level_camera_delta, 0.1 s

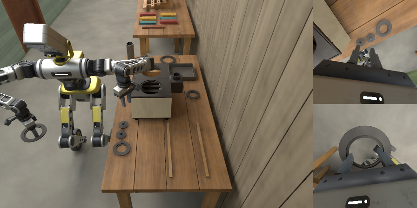R -730 1001 844, 0 100 0, -73 0 68, 71. L -167 808 888, 0 100 -1, -65 -1 -76, 30. Base. Camera 1065, 0 68 73, 100 1 0

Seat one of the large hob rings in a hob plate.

R500499500500500500504 L500500500 B491500498
